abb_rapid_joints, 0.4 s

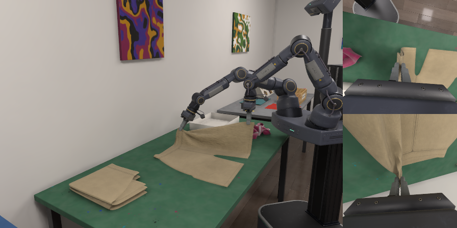R joints 0 72 -7 44 -25 35 54, 776 -231 905, 50 -6 -86, 60 75 29, 4. L joints -31 43 0 99 -26 50 9, 430 4 986, 3 4 -100, 66 75 5, 6. Torso joints 587. Base. Camera 1172 1364 1416, -20 -95 -24, -98 21 -2
T_ROB_R: MoveAbsJ [0.3,71.9,-6.5,44.0,-25.2,34.7,53.6], vmax, fine, tool0;
T_ROB_R: g_MoveTo 4.4;
T_ROB_L: MoveAbsJ [-31.1,43.4,0.0,99.5,-26.1,50.4,8.7], vmax, fine, tool0;
T_ROB_L: g_MoveTo 6.1;
Set_torso [587.3];
Set_base [0.0,0.0,0.0];

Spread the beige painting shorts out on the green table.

T_ROB_R: MoveAbsJ [-0.6,72.4,-6.0,41.9,-24.3,33.6,55.2], vmax, fine, tool0;
T_ROB_R: g_MoveTo 0.0;
T_ROB_L: MoveAbsJ [-27.0,40.4,0.2,95.5,-25.8,55.7,2.0], vmax, fine, tool0;
T_ROB_L: g_MoveTo 6.4;
